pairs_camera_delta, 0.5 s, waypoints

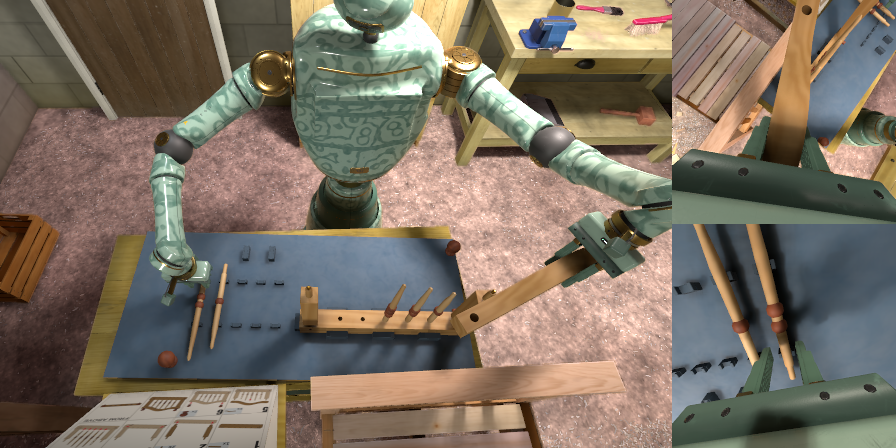R -386 168 1030, -3 45 89, -100 -2 -3, 32. L 443 93 721, -42 60 68, -43 -79 44, 37. Base. Camera 1064, 4 -50 -86

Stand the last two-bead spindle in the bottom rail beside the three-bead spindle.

R: position x=-2 y=+19 z=+32 rotation rx=+0.1 ry=-0.5 rz=+0.4 | L: position x=+0 y=-1 z=-1 grip=-37 | base forward=+0 left=+0 turn_left=+0.0
